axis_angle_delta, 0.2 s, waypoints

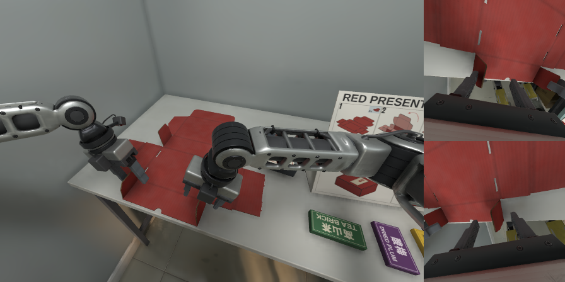R 324 38 80, 7 27 -96, -24 -93 -28, 70. L 374 235 80, -7 -27 -96, -24 -93 28, 70. Base. Head 3 43. Camera 123 4 466, 73 4 -69, 5 -100 0

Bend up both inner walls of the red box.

right position: 1.1 -3.6 -0.2; rotation: -0.97 0.23 0.00 7.3; gripper: 9.3
left position: 2.7 2.6 -0.3; rotation: 0.97 -0.25 0.00 6.8; gripper: 9.3
base: 0.0 0.0 0.0
